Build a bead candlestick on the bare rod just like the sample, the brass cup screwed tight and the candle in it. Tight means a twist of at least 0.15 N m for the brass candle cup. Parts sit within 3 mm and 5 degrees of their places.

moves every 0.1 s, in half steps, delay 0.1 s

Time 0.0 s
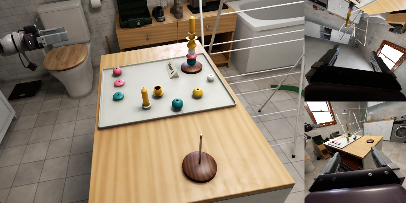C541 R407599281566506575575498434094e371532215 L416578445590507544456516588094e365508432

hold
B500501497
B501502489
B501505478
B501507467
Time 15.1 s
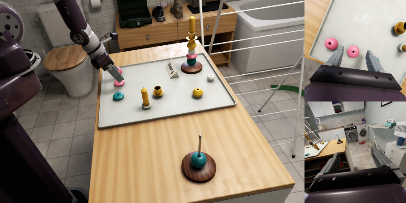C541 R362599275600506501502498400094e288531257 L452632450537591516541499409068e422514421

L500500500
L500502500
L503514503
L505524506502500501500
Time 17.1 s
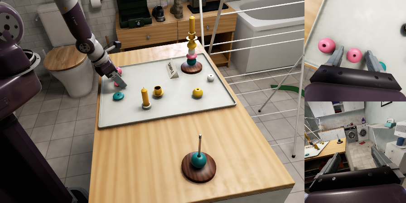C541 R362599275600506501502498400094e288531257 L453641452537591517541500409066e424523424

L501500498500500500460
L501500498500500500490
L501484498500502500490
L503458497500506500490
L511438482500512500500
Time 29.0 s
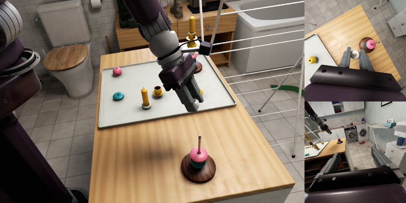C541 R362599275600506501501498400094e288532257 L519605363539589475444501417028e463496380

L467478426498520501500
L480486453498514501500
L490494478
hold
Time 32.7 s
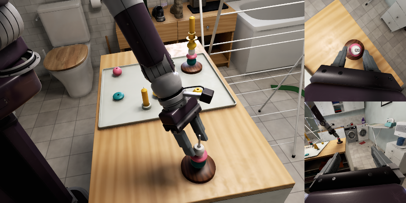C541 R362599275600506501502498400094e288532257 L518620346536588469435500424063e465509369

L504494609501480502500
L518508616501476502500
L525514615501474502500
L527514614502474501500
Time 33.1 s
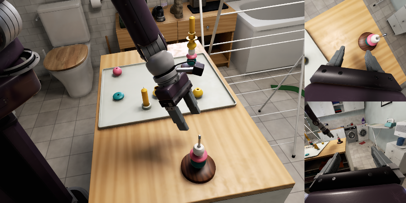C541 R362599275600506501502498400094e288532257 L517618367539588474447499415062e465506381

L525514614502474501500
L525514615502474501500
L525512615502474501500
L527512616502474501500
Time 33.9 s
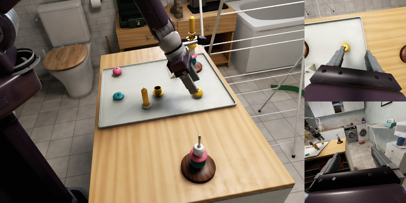C541 R362599275600506501502498400094e288531257 L527625415544589490481499402062e470515407

L510524517502488501500
L505508506
hold
hold
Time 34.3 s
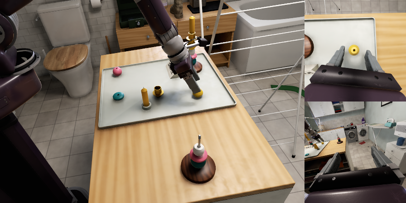C541 R362599275600506501502498400094e288531257 L530631421544590495490499401062e472521409

L503512503501500498500
L507526504
L508532502
L508530500
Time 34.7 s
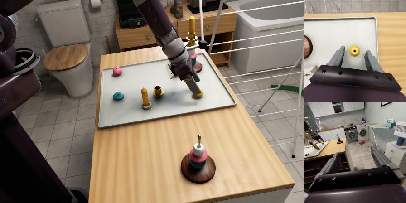C541 R362599275600506501502498400094e288532257 L531633422545589495490500400062e472524410

L507528498
L504522499
L502512501
L500504500501500498500
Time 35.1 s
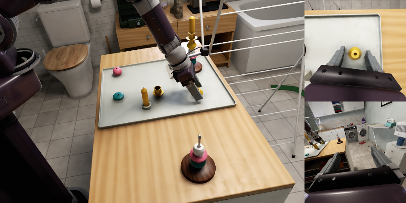C541 R362599275600506501502498400094e288531257 L532640421545589495490500401062e474530410

hold
hold
L498498499500500500460
L498498499500500500460
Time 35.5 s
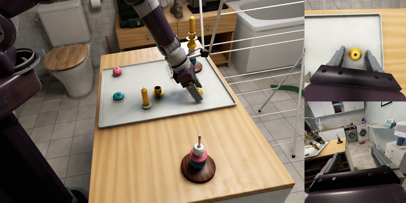C541 R362599275600506501502498400094e288532257 L532640421545589495490500401062e473531410

L500498500500500500460
hold
hold
L498498499500500500460
L498498499500500500490
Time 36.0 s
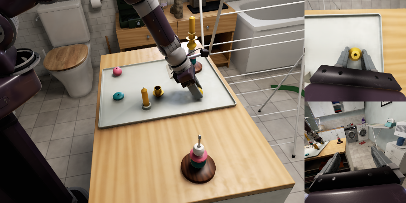C541 R362599275600506501502498400094e288532257 L532640421545589495490500401038e473531410

L500498500500500500490
L500494500500500500490
L498474499500502500500
L498452493500504500500
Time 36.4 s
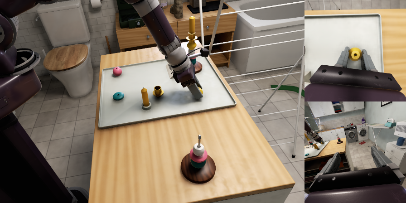C541 R362599275600506501502498400094e288532257 L532640421545589495490500401038e473530410

L491436472500510500500
L485432446500516500500
L479440423500520500500
L474454409499522502500
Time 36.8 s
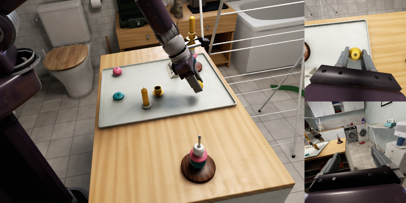C541 R362599275600506501501498400094e288532257 L531626414545589492481501402038e471519406

L473462405499524502500
L472464404499524502500
L472464404499524502500
L472462404498522501500
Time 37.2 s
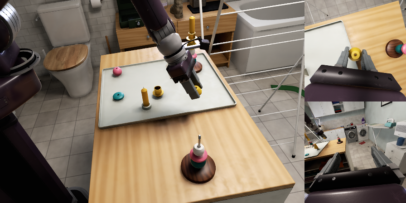C541 R362599275600506501501498400094e288532257 L525618394543589485466501406038e468508396

L473462405498522501500
L471464406499524502500
L472464404500524500500
L473464405498522499500
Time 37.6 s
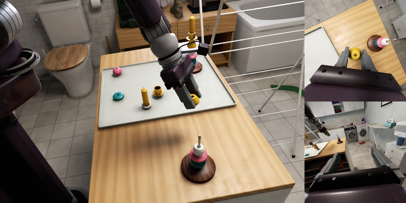C541 R362599275600506501501498400094e288532257 L520610373539589479451501413038e464500385

L473464407498522501500
L474464411499522502500
L478470427499518502500
L484480447498514501500
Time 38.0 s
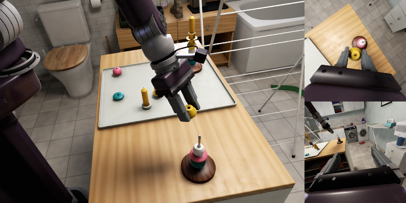C541 R362599275600506501501498400094e288532257 L515603354536589473438501422038e460493375

L491490472
L496496493
hold
hold
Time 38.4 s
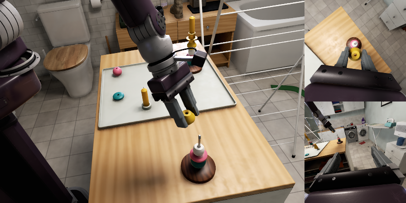C541 R362599275600506501502498400094e288532257 L513601349534589470434500424038e459491371

L512502489
L526508476
L531512472
L531512473501502498500
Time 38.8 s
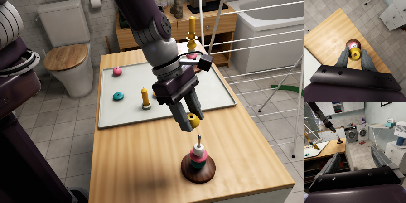C541 R362599275600506501501498400094e288532257 L517602346533589470434499424038e461493370

L520514483
L508518494
L502518501
L499520502
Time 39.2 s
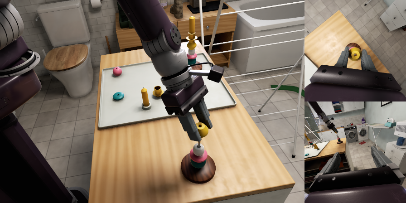C541 R362599275600506501502498400094e288531257 L520606342534589470434500425038e464497367

L498532501
L499544502
L499544502
L499534502
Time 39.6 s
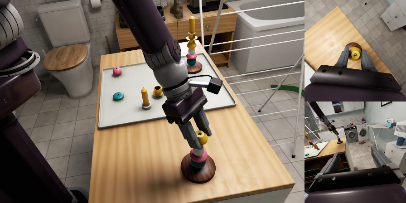C541 R362599275600506501502498400094e288531257 L520614342534589470434500425038e466503367

L499516502
hold
L498502501
hold
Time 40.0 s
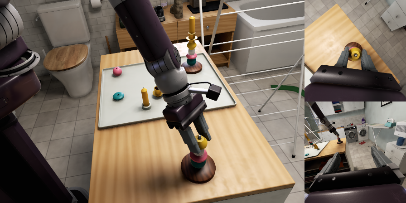C541 R362599275600506501502498400094e288532257 L521617342534589470434500425038e467507366

L498502501499500502518
hold
hold
hold
hold
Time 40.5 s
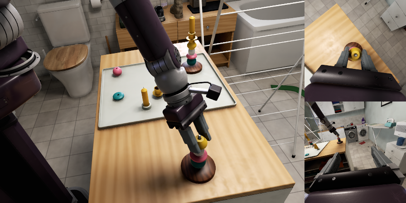C541 R362599275600506501502498400094e288532257 L521617342534589470434500425038e467507367

hold
hold
hold
L496494505
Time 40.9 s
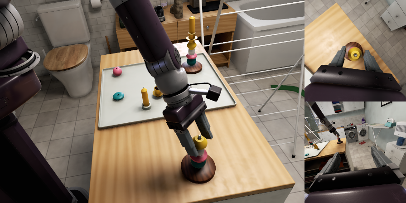C541 R362599275600506501502498400094e288532257 L520618342534589470434500425056e467507366

L485482516500498500500
L472468533502496501495
L459466561503490505500
L457476585504484509500
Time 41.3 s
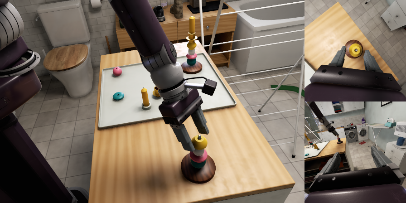C541 R362599275600506501502498400094e288532257 L517614345534589471435500424052e464503368

L462494601504478514500
L471512608506474516500
L475520609507472519500
L475520609508470517500
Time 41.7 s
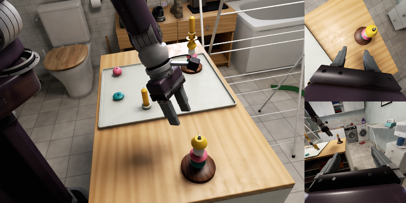C541 R362599275600506501502498400094e288532257 L509612365530593478447497415051e463497379

L472522611508470517500
L472520611508470517500
L473520609508472517500
L473520609508472517500
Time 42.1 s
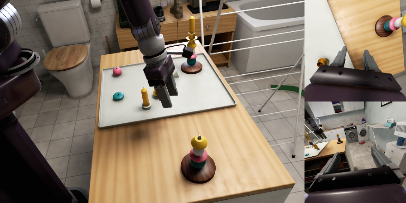C541 R362599275600506501502498400094e288532257 L503616388522597488467495406051e466497391

L473520609508470517500
L473520609508470517500
L471522606508470517500
L472526596508472517500
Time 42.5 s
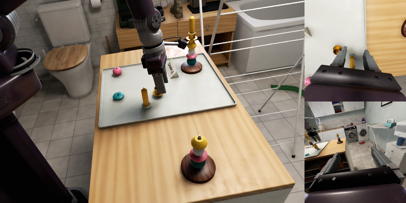C541 R362599275600506501502498400094e288531257 L498621411511599495488496401051e466501404

L480534567506476514500
L490538535505482510500
L496526513505490506500
hold
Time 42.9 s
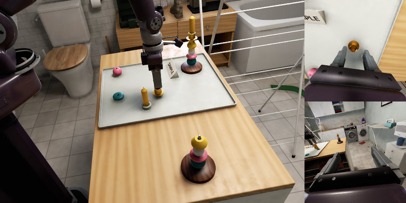C541 R362599275600506501502498400094e288531257 L493628426501600499505499400051e467508413

hold
L498498499
L498502499
L498518501
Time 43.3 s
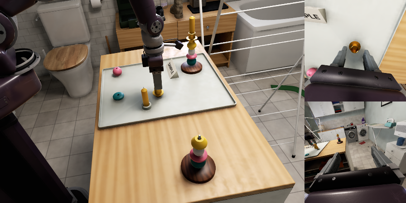C541 R362599275600506501502498400094e288532257 L493629426500600500507500400051e468509413

L496536501
L496540501
L496536499
L498520499
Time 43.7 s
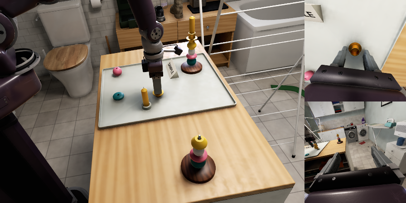C541 R362599275600506501502498400094e288531257 L492635426500600500507500400051e470514414

hold
hold
hold
hold
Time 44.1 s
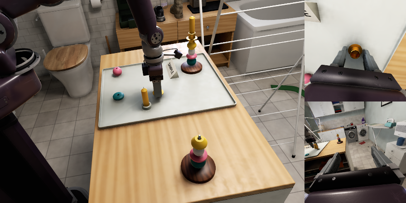C541 R362599275600506501502498400094e288531257 L492638426500600500507500400051e471516414

L500500500500500500460
L500500500500500500460
L500498500500500500467
hold
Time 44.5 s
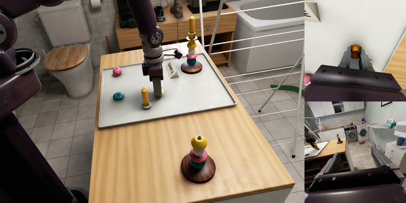C541 R362599275600506501502498400094e288532257 L492638426500600500507500400027e471517414

L501482498
L501456496500504500500
L504436478500510500500
L513430448500518500500
L521436421500522500500
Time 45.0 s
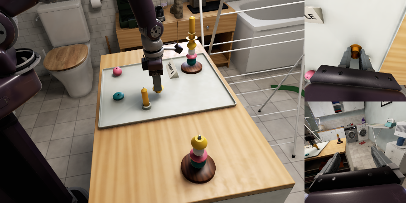C541 R362599275600506501501498400094e288532257 L493630425501600500503500400027e469510412

L525448405499524502500
L528456398498524501500
L528460396498524501500
L528460398498526501500
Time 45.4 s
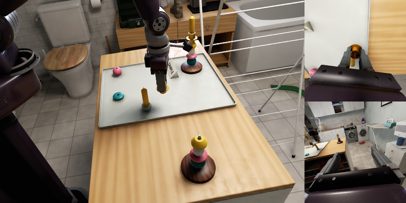C541 R362599275600506501501498400094e288532257 L498618406501600501486501401027e468500397

L528460398498526499500
L528460398498524499500
L528460396498524499500
L528460396498526501500
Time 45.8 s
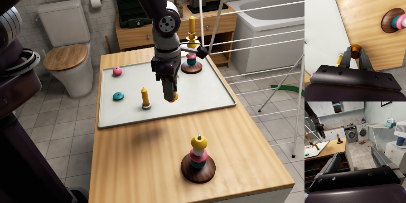C541 R362599275600506501501498400094e288532257 L505610384500600501469501405027e467495382

L528458396498526501500
L528460398498526499500
L530460398498524499500
L524464409500522500500
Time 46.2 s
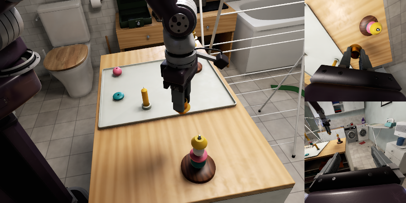C541 R362599275600506501501498400094e288532257 L511602362500600500451500413027e465494369

L519472428500518500500
L513480454498512499500
L506490481
hold
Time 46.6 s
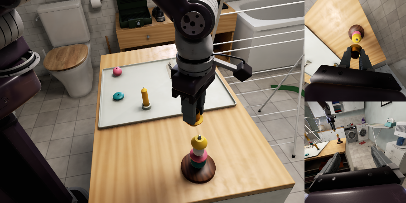C541 R362599275600506501501498400094e288531257 L516595346500600501440501420027e465496361

hold
hold
L507514496e505522497
L514530489
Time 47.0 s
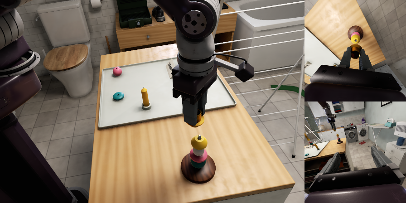C541 R362599275600506501502498400094e288532257 L516595346500600500440500420027e465496361

L514532489
L510526495
L502522501
L498516501
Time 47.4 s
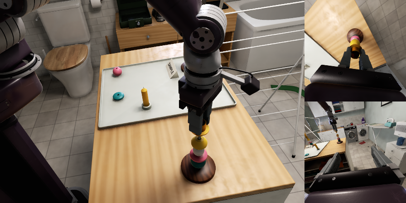C541 R362599275600507501501498400094e288531257 L519602344500600500440500420027e468502359

L498512501
L499512502
L499508502
hold
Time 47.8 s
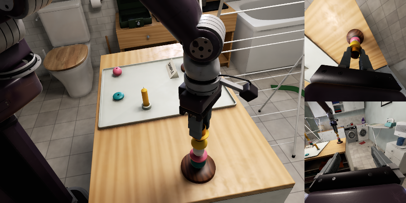C541 R362599275600506501502498400094e288531257 L519605344500600500440500420027e469504359

L498502501
hold
L498502501500502500500
L498506501500514500500
L498510501499532502500
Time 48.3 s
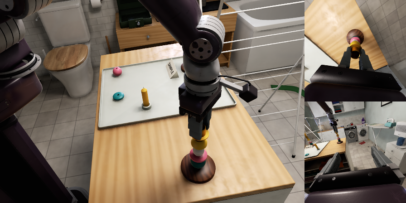C541 R362599275600506501502498400094e288531257 L519605344500600500439500421027e469504359

L498512501499564502500
L498512501500592500500
L498512501500606500500
L498510501499608502500
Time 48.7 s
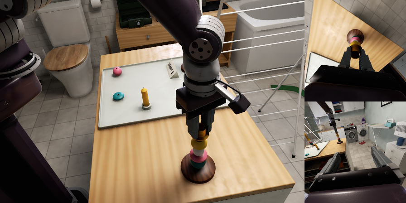C541 R362599275600506501502498400094e288531257 L519605344501600500407501463027e469504359

L498510501499608502500
L496510501499608502500
L496510501499608502500
L496510501499608502500
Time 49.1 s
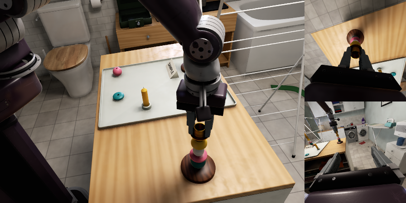C541 R362599275600506501502498400094e288531257 L519605344501600500409501541027e469504359

L496510501499608502500
L495510503500608500500
L495510503500608500500
L495510503499606502500
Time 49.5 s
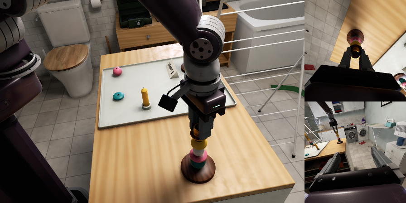C541 R362599275600506501502498400094e288531257 L519605344501600500466501594027e469504359

L495510503499606502500
L495510503500608500500
L495510503500608500500
L495510503501608502500
